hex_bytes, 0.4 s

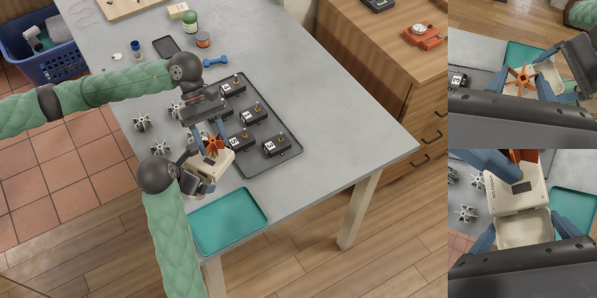R -140 1042 642, 29 84 46, 84 1 -55, 104. L -82 974 697, 30 69 -65, -89 -4 -46, 52. Camera 1149, -5 82 58, 100 6 0

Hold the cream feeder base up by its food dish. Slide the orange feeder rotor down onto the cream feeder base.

8008008008008008002607E27FD8188008008009DE
